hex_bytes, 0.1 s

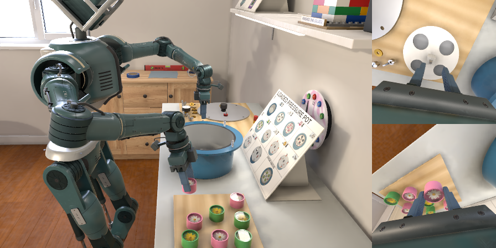R 17 544 813, 26 96 -6, 24 -1 97, 45. L 89 536 1387, 1 100 0, 8 0 -100, 42. Base. Camera 635, 1 39 92, 100 -1 0

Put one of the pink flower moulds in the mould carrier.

7B78E67538438058BD9D88027F380A7F48038109EE800800800
